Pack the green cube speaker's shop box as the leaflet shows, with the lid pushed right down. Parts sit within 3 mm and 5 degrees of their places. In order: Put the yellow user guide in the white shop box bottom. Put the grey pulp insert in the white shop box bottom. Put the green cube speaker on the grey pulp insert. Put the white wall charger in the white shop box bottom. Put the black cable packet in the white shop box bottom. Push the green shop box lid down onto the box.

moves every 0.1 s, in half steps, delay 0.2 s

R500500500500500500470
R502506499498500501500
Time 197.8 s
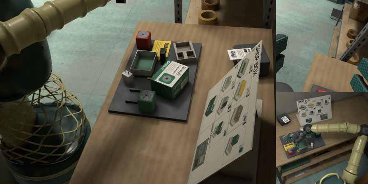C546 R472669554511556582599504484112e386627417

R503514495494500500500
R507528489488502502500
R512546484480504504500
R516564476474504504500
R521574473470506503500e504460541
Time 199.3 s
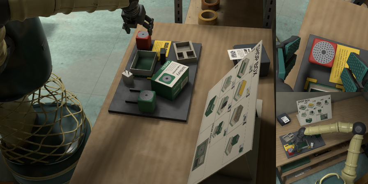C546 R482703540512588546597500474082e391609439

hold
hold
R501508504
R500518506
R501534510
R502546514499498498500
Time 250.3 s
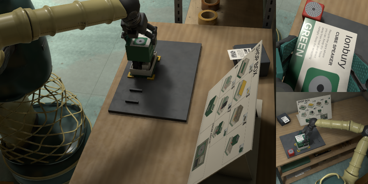C546 R484693509513587547597499475089e376619420

hold
R502508501499500502500
R505516503497500505500
R507528504496500507500
R508534506495500510500e532504515
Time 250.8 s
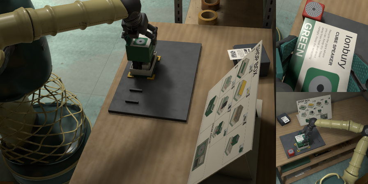C546 R484693510511587547597501475089e377619420

R505532503496500507500
R502526501
R498518499499500502500
R496514499
R498512499500500500500
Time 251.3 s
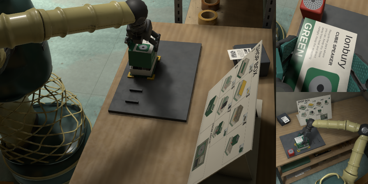C546 R485701510506589544597506475089e383619423

R496512499501500498500
R496514499502500493500
R496516499502500493500
R494518500504500493500
R496522499503500491500
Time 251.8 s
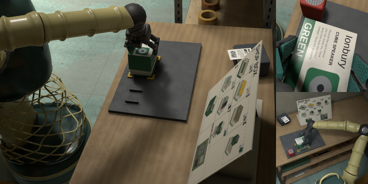C546 R485705510507589545597505475089e383620422

R496522499
R498518501501500498500e501512489
R500512500
R499508498
R498504501
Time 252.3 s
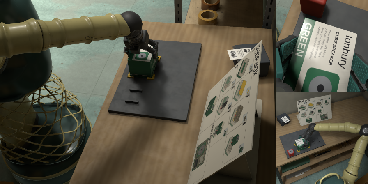C546 R484711510512588547597500475089e382623419

hold
hold
R498504501500500500513
hold
hold
hold
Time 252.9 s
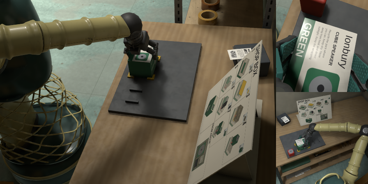C546 R484711509512587547597500475089e382623418

R501498502
R500494500
R499486498
R499472496
R498460492
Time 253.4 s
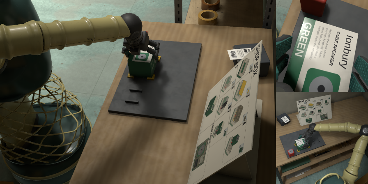C546 R484711509512587547597500475102e382623418

R496446487e477494492
R494434479e469494488
R493426471e465494488
R492426467e465496488
R492434467e469498488
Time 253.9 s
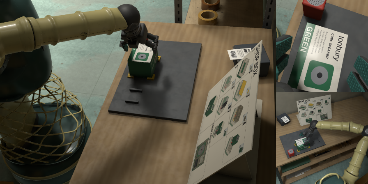C546 R483699506513587547597500475102e376622417

R493446471e475496493
R496460480e484496496
R497474489e491498499
R498488494e496500499
hold
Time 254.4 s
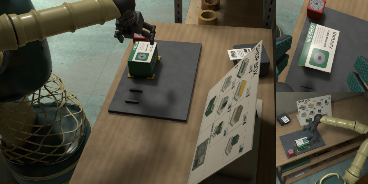C546 R481683498513587547597500475102e368621414

hold
hold
hold
hold
hold
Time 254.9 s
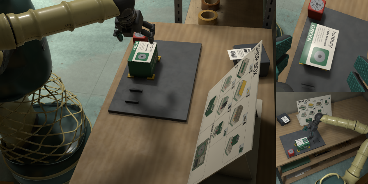C546 R480682497512587547597500475102e367621414

hold
hold
hold
hold
hold
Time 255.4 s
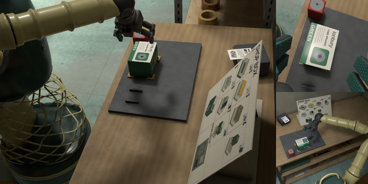C546 R480682497512587547597500475102e367621414

done
